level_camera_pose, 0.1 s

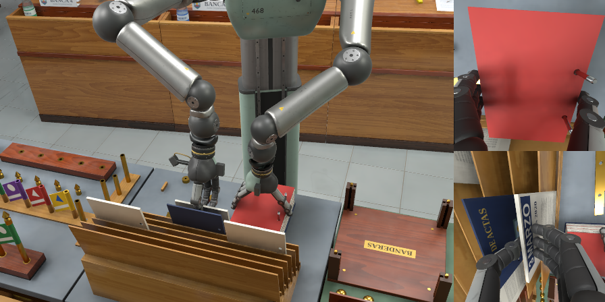R -125 957 972, -10 95 -30, 31 32 90, 9, tips 0 -14 145, 23 12 147, 0 13 146, -23 12 147. L 38 1092 1099, -2 100 6, 94 4 -34, 126, tips 0 84 140, 23 -81 143, 0 -81 143, -23 -81 143. Base. Camera 1165, -4 62 78, 100 6 0
R469739493490595470531532590009t500500500i500500500m500500500r500500500 L509773525498600506594504466126t500500500i500500500m500500500r500500500 B500500500

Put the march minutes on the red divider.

R469739493490595470531532590000t500499500i500500499m500495500r500499500 L510773525t500500499i500499499m500499499r500499499
